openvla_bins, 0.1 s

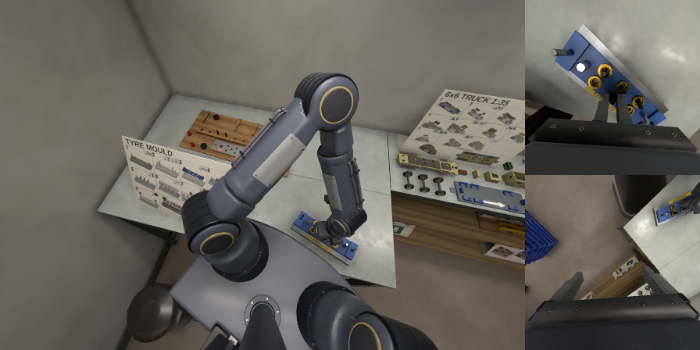R 558 211 361, 1 47 88, -62 -69 37, 110. L 223 218 727, 0 48 88, 100 -7 4, 13. Base. Head 35 61. Camera 1576, 0 -48 -88

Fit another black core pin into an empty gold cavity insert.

128 128 128 128 128 128 255 128 128 128 128 128 128 55 128 128 128 128 128
